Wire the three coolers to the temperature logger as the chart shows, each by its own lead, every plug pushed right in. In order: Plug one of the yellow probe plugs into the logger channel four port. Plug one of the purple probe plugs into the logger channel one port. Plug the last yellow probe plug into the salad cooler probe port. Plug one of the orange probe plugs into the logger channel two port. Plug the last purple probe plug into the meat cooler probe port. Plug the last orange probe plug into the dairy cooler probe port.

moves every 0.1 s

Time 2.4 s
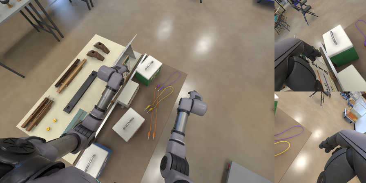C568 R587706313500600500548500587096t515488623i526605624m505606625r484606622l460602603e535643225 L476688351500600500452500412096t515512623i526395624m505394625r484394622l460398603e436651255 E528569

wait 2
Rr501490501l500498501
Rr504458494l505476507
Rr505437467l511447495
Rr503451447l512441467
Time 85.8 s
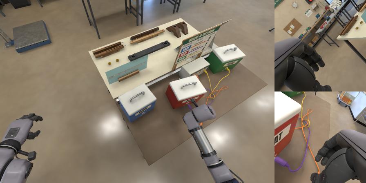C560 R600690318496599512596500529024t515527624i522566625m505567625r489540566l473538559e588650224 L382646290483592535506536407040t515481624i523425626m505426625r487425622l466425610e393629171 E485560

hold
R501500500
hold
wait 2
R497505508
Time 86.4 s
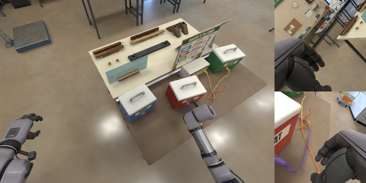C560 R601690318496599512596500529024t515527624i522566625m505567625r489540566l473538559e588650224 L382646290483592535506536407040t515481624i523425626m505426625r487425622l466425610e393629172 E485560

R493509518
R490513527
R489516531
R491517525
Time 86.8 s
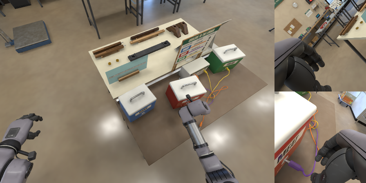C560 R597695329496599511596501529024t515527624i522566625m505567625r489540566l473538559e580651234 L382646290483592535506536407040t515481624i523425626m505426625r487425622l466425610e393629171 E485560

R493517518
R496516510
R498514504
R499512502
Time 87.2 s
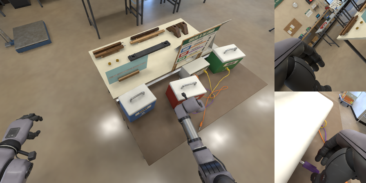C560 R595702334496599511596500529024t515527624i522566625m505567625r489540566l473538559e575651239 L382646290483592535506536407040t515481624i523425626m505426625r487425622l466425610e393629171 E485560

R500511501
R500507501
hold
hold
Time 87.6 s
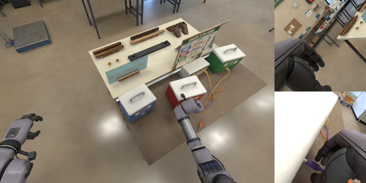C560 R595705335496599512596500529024t515527624i522566625m505567625r489540566l473538559e574651240 L382646290483592535506536407040t515481624i523425626m505426625r487425622l466425610e393629172 E485560

Rt500501500i500499500m500498500
Rt500504500i500496500m500495500
Rm500495500
Rt500504500i500496500m500495500
Rt500504500i500496500m500495500
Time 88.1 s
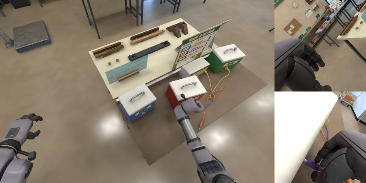C560 R595705335496599512596500529016t515531624i522562625m505561625r489540566l473538559e574651240 L382646290483592535506536407040t515481624i523425626m505426625r487425622l466425610e393629172 E485560

Ri500496500m500495500
Rt500504500i500495500m500495500
Rt500504500i500501500m500495500
Rt500500499i500499500m500499500
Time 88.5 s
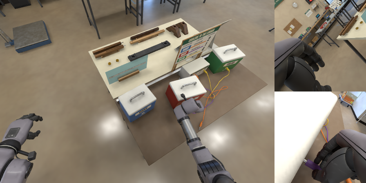C560 R595705335496599512596500529009t515534625i522560626m505556626r489540566l473538559e574651240 L382646290483592535506536407040t515481624i523425626m505426625r487425622l466425610e393629171 E485560

Rt502515495i499491497m500493496r500500499l500500499
Rt504529487i499483493m500486491r500500497l500500498
Rt505538479i498478490m500481488l500500497
Rm500481489r500500497
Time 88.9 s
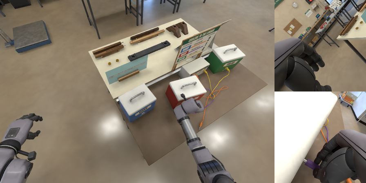C560 R595705335496599512596500529002t515539623i521558625m505554624r489540563l473538556e574651240 L382646290483592535506536407040t515481624i523425626m505426625r487425622l466425610e393629171 E485560

Rt505532484i498481492m500484491r500500497l500500498
Rt504522489i499487494m500486492r500500497l500500498
Rt504518492i499490496m500488494r500500497l500500498
Rt503513495i499493497m500491495r500501498l500501498
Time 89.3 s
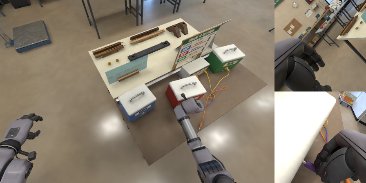C560 R595704335496599512596500529000t514543621i521553624m505554625r489540559l473538554e574651239 L382646290483592535506536407040t515481624i523425626m505426625r487425622l466425610e393629171 E485560

Rt503508498i500496499m500494497
Rt502502500i500499500m500496498r500501500l500501500
Rt502498501i500501500m500498499r500501502l500500502
Rr500500503
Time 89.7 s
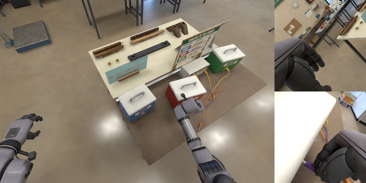C560 R595704335496599512596500529000t514542622i521554624m505553624r488541560l473539554e574651239 L382646290483592535506536407040t515481624i523425626m505426625r487425622l466425610e393629171 E485560

Rl500500502
R498504500
R495502505r500500501l500500501
R492500510
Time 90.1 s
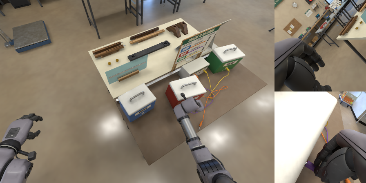C560 R595704335497599511596500529000t514542622i521555624m505554625r489541562l473539556e574651241 L383646290483592535506536407040t515481624i523425626m505426625r487425622l466425610e393629172 E485560

R490499514
R489499519
R489498519
hold
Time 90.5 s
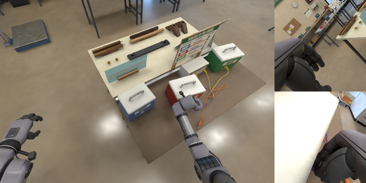C560 R594704336498600508596500528000t514542622i521555624m505554624r489541562l473539556e571650244 L383647290483592534506536407040t515481624i523425626m505426625r487425622l466425610e393629172 E485560

hold
R493499513t501499500m500498499
R496500507t501496501i500503501m500501500r500499501l500499501
R498500503t501490502i501508501m500507501r500499503l500499502
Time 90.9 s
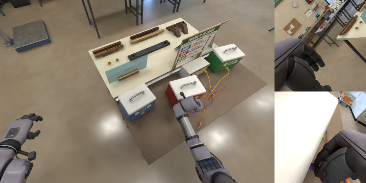C560 R595704336497599510596500529001t515540622i521556624m505555624r489540563l473538557e573651242 L383646290483592534506536407040t515481624i523425626m505426625r487425622l466425610e393629172 E485560

R500501500t500487502i501511501m500511501r500499503l500499503
R500501500t500490501i501510501m500511501
R501498499t500494501m500511502r500500501
R503488493i500501500m500503500
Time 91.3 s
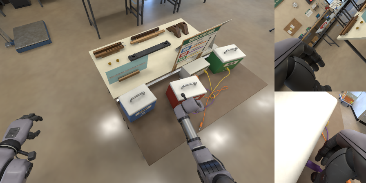C560 R595703335496599512596500529025t515528624i522567625m505568626r489540566l473537559e574651240 L382646290483592535506536407040t515481624i523425626m505426625r487425622l466425610e393629171 E485560

R505478486
R508472476
R510471469m500499500
R510479468
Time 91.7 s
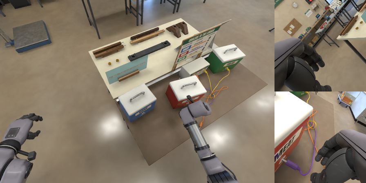C560 R598692324496599512596500529025t515527625i522566625m505567625r489540566l473537559e582651230 L382646290483592535506536407040t515481624i523425626m505426625r487425622l466425610e393629172 E485560

R509488474
R505495486
hold
R500500500
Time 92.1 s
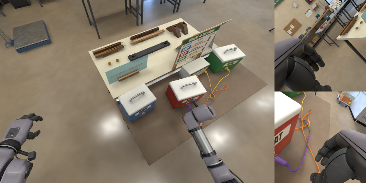C560 R600690318496599512596500529024t515527625i522566625m505567625r489540566l473537559e588650224 L382646290483592535506536407040t515481624i523425626m505426625r487425622l466425610e393629171 E485560

hold
R500501501
R497505509
R494509518
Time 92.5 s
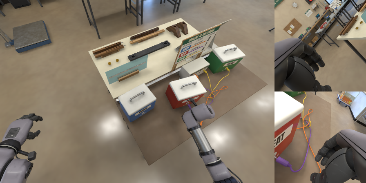C560 R599691321496599512596500529024t515527625i522566625m505567625r489540566l473537559e587651225 L382646290483592535506536407040t515481624i523425626m505426625r487425622l466425610e393629172 E485560

R491513526
R490517530
R491518526
R493518519
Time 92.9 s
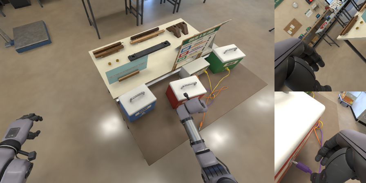C560 R596698332496599511596501529024t515527625i522566625m505567625r489540566l473537559e578651236 L382646290483592535506536407040t515481624i523425626m505426625r487425622l466425610e393629171 E485560

R496516510
R498514504
R499513502
R500512502
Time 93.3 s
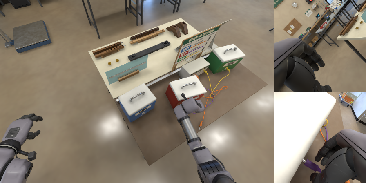C560 R595704334496599511596500529024t515527625i522566625m505567625r489540566l473537559e574651239 L382646290483592535506536407040t515481624i523425626m505426625r487425622l466425610e393629172 E485560

hold
R500502500
hold
Rt500503500i500499500m500498500
